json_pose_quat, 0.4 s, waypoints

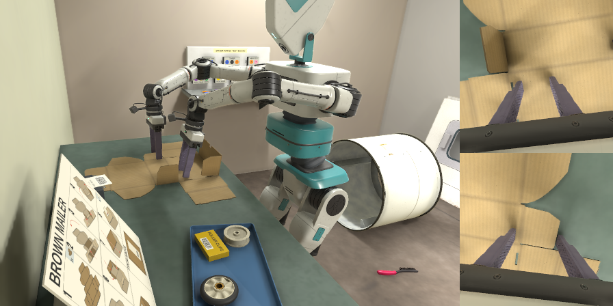R 575 -242 16, 1 7 -100, -2 -100 -7, 84. L 525 -31 17, 22 -1 -98, -3 -100 0, 54. Base. Camera 883 1075 554, -41 -83 -37, -90 43 4
{"right": {"position": [0.575, -0.242, 0.016], "rotation": [0.036, -0.999, 0.012, -0.003], "gripper": 0.084}, "left": {"position": [0.525, -0.031, 0.017], "rotation": [0.002, 0.994, -0.016, 0.111], "gripper": 0.054}, "base": [0.000, 0.000, 0.000]}

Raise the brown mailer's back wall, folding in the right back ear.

{"right": {"position": [0.578, -0.228, 0.013], "rotation": [0.039, -0.999, 0.011, -0.003]}, "left": {"position": [0.523, -0.030, -0.001], "rotation": [0.002, 0.994, -0.016, 0.104], "gripper": 0.055}}
